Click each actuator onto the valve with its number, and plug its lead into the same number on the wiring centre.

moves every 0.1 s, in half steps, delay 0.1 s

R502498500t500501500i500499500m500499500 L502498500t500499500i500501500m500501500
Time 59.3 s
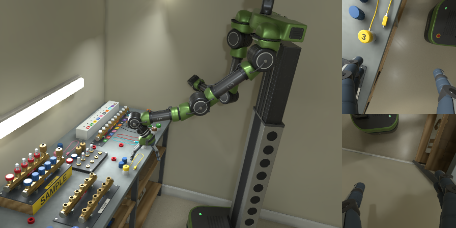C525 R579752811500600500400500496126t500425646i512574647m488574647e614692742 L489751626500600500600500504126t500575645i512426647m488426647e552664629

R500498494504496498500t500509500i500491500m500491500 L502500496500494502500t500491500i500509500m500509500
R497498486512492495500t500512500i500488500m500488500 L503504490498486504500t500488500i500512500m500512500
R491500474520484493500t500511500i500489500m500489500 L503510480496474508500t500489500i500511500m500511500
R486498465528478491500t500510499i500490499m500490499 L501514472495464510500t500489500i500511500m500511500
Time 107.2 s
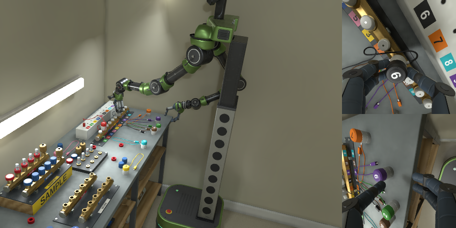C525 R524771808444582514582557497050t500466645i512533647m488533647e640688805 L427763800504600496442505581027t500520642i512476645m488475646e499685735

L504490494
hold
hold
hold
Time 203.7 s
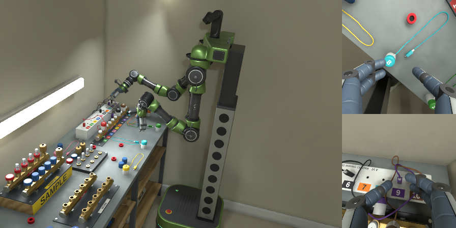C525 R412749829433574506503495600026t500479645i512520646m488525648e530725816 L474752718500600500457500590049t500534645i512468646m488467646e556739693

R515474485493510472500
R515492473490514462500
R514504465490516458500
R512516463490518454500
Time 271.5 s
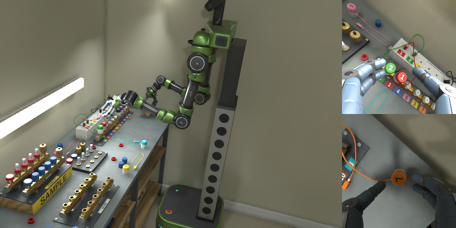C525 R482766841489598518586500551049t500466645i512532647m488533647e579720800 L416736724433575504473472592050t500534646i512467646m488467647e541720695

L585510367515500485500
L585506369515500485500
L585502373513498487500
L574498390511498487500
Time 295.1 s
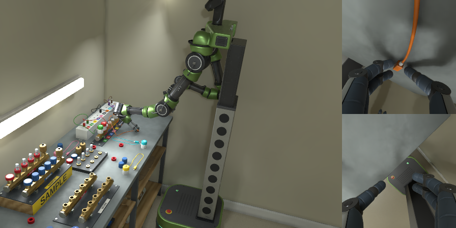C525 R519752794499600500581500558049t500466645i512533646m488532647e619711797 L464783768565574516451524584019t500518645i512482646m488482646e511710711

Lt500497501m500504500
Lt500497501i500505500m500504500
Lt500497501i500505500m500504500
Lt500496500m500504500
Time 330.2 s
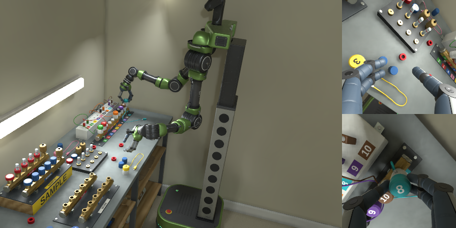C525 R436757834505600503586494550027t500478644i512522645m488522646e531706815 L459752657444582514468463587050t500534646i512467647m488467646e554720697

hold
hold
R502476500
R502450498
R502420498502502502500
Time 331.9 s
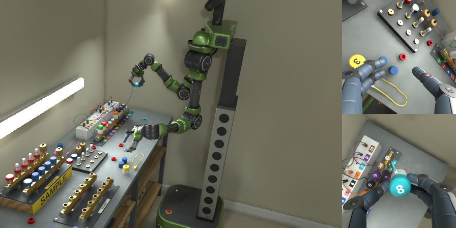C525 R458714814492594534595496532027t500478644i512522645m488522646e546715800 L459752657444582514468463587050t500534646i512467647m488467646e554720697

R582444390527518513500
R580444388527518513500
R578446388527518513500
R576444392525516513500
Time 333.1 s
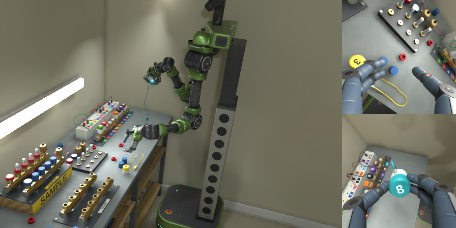C525 R485693776488577563599505512027t500477644i512522645m488522646e554715780 L459752657444582514468463587050t500534646i512467647m488467646e554720697

hold
hold
hold
hold
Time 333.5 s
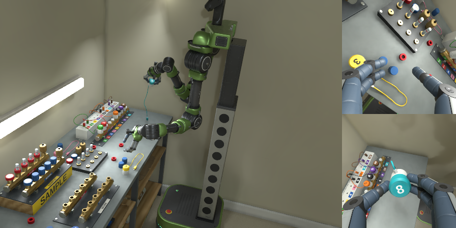C525 R485692776488577563599505512027t500477644i512522645m488522646e554715780 L459752657444582514468463587050t500534646i512467647m488467646e554720697

hold
hold
hold
hold
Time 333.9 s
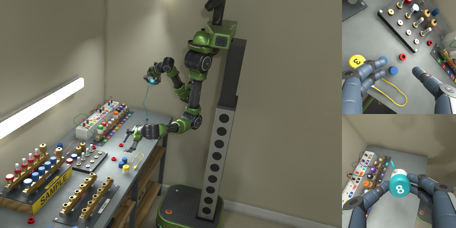C525 R485692776488577563599505512027t500477644i512522645m488522646e554715780 L459752657444582514468463587050t500534646i512467647m488467646e554720697

hold
hold
hold
hold
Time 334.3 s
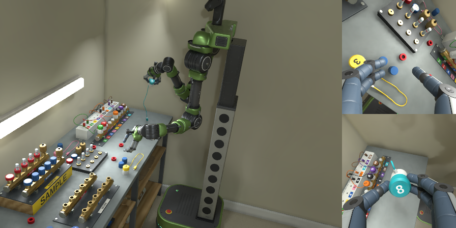C525 R485692776488577563599505512027t500477644i512522645m488522646e554715780 L459752657444582514468463587050t500534646i512467647m488467646e554720697

hold
R503498476
R503498452
R497496442
R485496451
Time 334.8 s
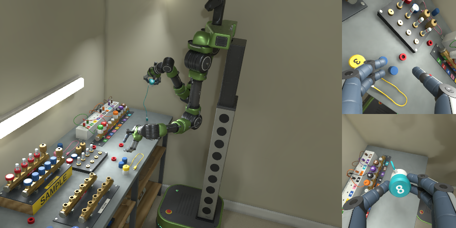C525 R485692774488577563599505512027t500477644i512522645m488522646e553714779 L459752657444582514468463587050t500534646i512467647m488467646e554720697

R465496488
R451498527
R446498575496500500500
R448500613490500499500
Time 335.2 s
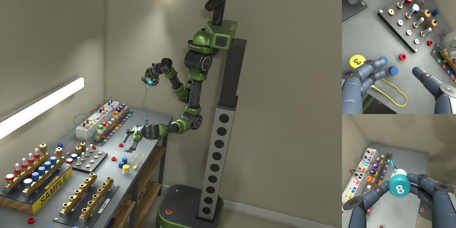C525 R481692769488577563599505512027t500477644i512522645m488522646e550713776 L459752657444582514468463587050t500534646i512467647m488467646e554720697

R457502636484500497500
R462504646478500495500
R464508648472500493500
R460510646468502492500
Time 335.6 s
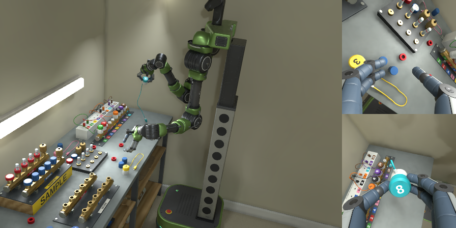C525 R473693787490581557599504512027t500477644i512522645m488522646e546713784 L459752657444582514468463587050t500534646i512467647m488467646e554720697

R452516645464502492500
R443520641462502492500
R435528638462502492500
R431534632459502490500
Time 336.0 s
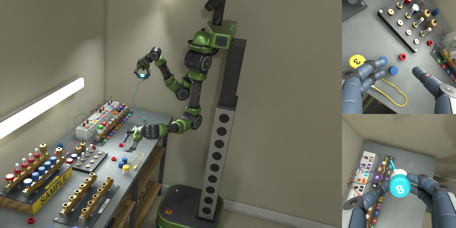C525 R465696809495591542599501510027t500477644i512522645m488522646e540712795 L459752657444582514468463587050t500534646i512467647m488467646e554720697

R426544624461502490500
R422554618462500492500
R419568606464500492500
R419580596466502494500
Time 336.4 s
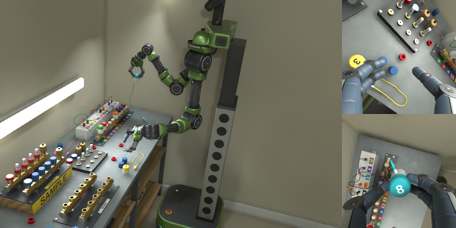C525 R454702828501598522600497509027t500477644i512522645m488522646e531708808 L459752657444582514468463587050t500534646i512467647m488467646e554720697

R424596578470502494500
R429612562476502495500
R440626537484500497500
R455636514
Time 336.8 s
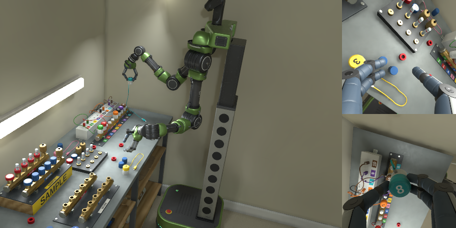C525 R441716841506600505599494509027t500477644i512522645m488522646e526703817 L459752657444582514468463587050t500534646i512467647m488467646e554720697

R471640487
R486642467500500502500
R500634454
R509622451
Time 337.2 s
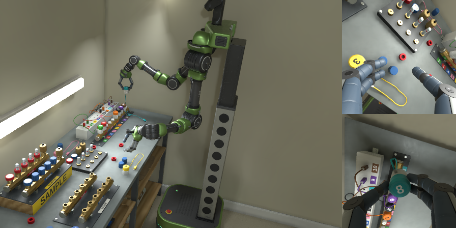C525 R435737842507600500599493509027t500477644i512522645m488522646e528704817 L459752657444582514468463587050t500534646i512467647m488467646e554720697

R510598461
R509578474
R505550484
hold
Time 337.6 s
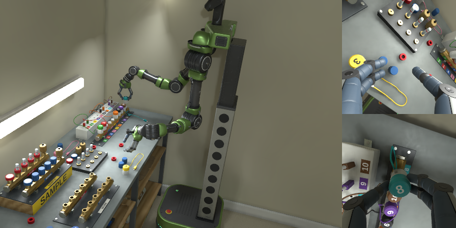C525 R436754836506600501599493509027t500477644i512522645m488522646e533708813 L459752657444582514468463587050t500534646i512467647m488467646e554720697

hold
hold
hold
hold
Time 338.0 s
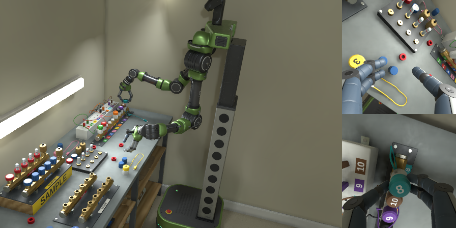C525 R436757835506600501599494509027t500477644i512522645m488522646e533708813 L459752657444582514468463587050t500534646i512467647m488467646e554720697

R517500509
R531500516
R543502524
R549502525
R547502526
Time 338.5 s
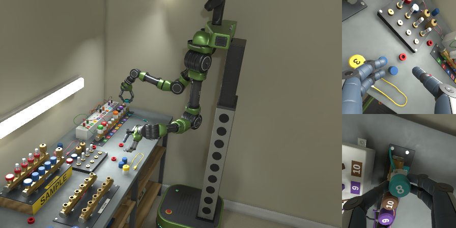C525 R439758836506600501599494509027t500477644i512522645m488522646e536710813 L459752657444582514468463587050t500534646i512467647m488467646e554720697

R541502522
R515502509
R490504493
R467502482
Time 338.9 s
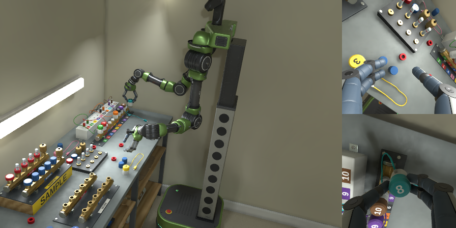C525 R445758840506600501599494509027t500477644i512522645m488522646e541712813 L459752657444582514468463587050t500534646i512467647m488467646e554720697

R459502476
R459500474
R463498476
R475498483
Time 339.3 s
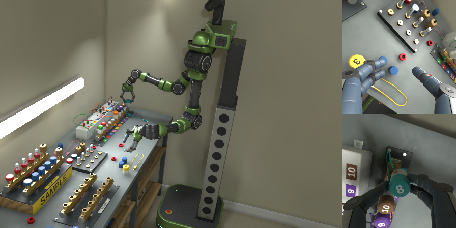C525 R440759837506600501599494509027t500477644i512522645m488522646e536710813 L459752657444582514468463587050t500534646i512467647m488467646e554720697

R485496491
hold
R500498498
hold
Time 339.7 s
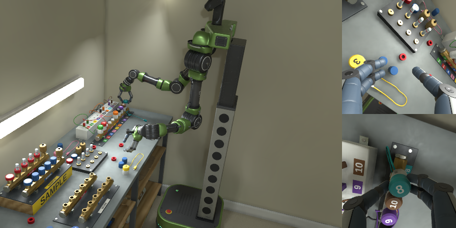C525 R436759835506600501599494509027t500477644i512522645m488522646e534708813 L459752657444582514468463587050t500534646i512467647m488467646e554720697

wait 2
R502474502
R502446504
R506416506500502502500
R512398507500504500500
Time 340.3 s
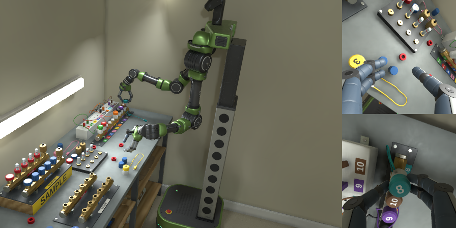C525 R436756835506600501599494509027t500477644i512522645m488522646e533708813 L459752657444582514468463587050t500534646i512467647m488467646e554720697

R524394509500506500500
R539398510500508500500
R557424509500510500500
R573454510500510500500
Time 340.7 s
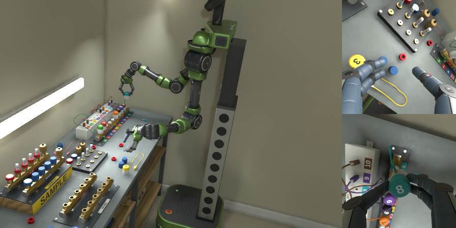C525 R439741836505600501600494507027t500477644i512522645m488522646e533708813 L459752657444582514468463587050t500534646i512467647m488467646e554720697

R583496510498510498500
R581530510500508500500
R566564507500508498500
R546588502
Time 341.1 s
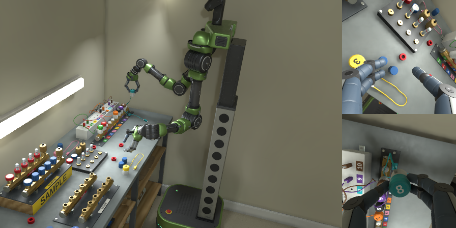C525 R450737838505600500600495502027t500477644i512522645m488522646e541712812 L459752657444582514468463587050t500534646i512467647m488467646e554720697

R518598499
R496598496
R476576495
R462552492
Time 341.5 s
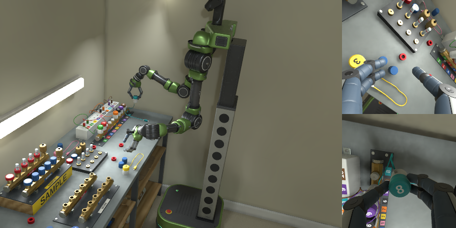C525 R454751838506600500600494499027t500477644i512522645m488522646e548715810 L459752657444582514468463587050t500534646i512467647m488467646e554720697

R451526491
R447512491
R443502491
R443498491
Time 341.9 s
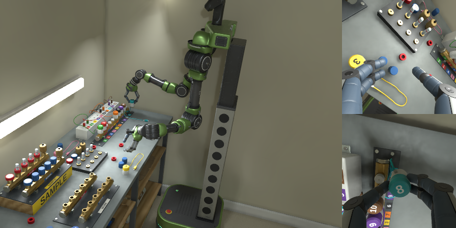C525 R448758836506600500600494499027t500477644i512522645m488522646e544713811 L459752657444582514468463587050t500534646i512467647m488467646e554720697

R445496491
R449496491
R466498494
hold
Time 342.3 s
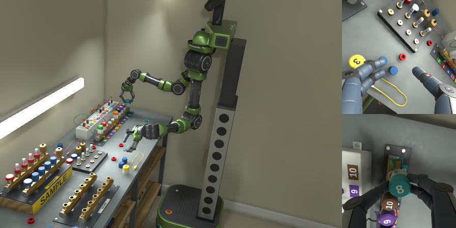C525 R439758835507600500600493499027t500477644i512522645m488522646e536710812 L459752657444582514468463587050t500534646i512467647m488467646e554720697

hold
hold
hold
R504500500498500508500
R504504500499500512500
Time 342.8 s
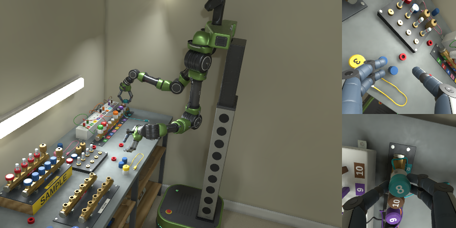C525 R436758835506600500600494499027t500477644i512522645m488522646e534709812 L459752657444582514468463587050t500534646i512467647m488467646e554720697

R506512502499500512500
R504518502
R504530502
R502536500
